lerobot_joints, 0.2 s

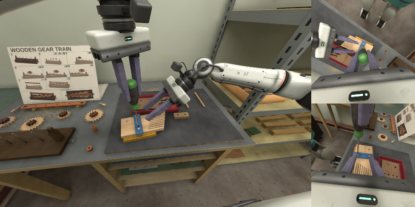R joints 92 53 -90 105 -53 54 -50, 453 -57 114, 0 76 -64, 100 1 0, 50. L joints 117 8 -85 77 115 -104 -73, 427 -9 233, 0 0 -100, -55 83 0, 31. Torso joints 306. Base. Camera 152 -19 423, 74 -17 -65, -23 -97 0
{"right_j1.pos": 91.6, "right_j2.pos": 53.1, "right_j3.pos": -90.0, "right_j4.pos": 104.7, "right_j5.pos": -52.6, "right_j6.pos": 54.1, "right_j7.pos": -50.5, "right_grip.pos": 39, "left_j1.pos": 116.8, "left_j2.pos": 7.7, "left_j3.pos": -84.8, "left_j4.pos": 76.6, "left_j5.pos": 114.6, "left_j6.pos": -103.8, "left_j7.pos": -73.1, "left_grip.pos": 24, "t1.pos": 305.6, "forward.pos": 0.0, "left.pos": 0.0, "turn_left.pos": 0.0}

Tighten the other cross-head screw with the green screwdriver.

{"right_j1.pos": 84.7, "right_j2.pos": 58.1, "right_j3.pos": -83.9, "right_j4.pos": 106.5, "right_j5.pos": -42.6, "right_j6.pos": 50.6, "right_j7.pos": -60.1, "right_grip.pos": 39, "left_j1.pos": 116.9, "left_j2.pos": 7.6, "left_j3.pos": -84.4, "left_j4.pos": 76.0, "left_j5.pos": 114.6, "left_j6.pos": -104.4, "left_j7.pos": -86.3, "left_grip.pos": 0, "t1.pos": 305.9, "forward.pos": 0.0, "left.pos": 0.0, "turn_left.pos": 0.0}
